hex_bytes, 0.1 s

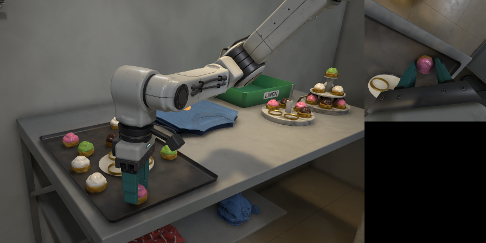R -78 382 576, 0 100 0, -25 0 -97, 48. Base. Camera 410, 2 36 93, 100 -5 0

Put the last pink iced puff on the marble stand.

80080080080080080085A800800800
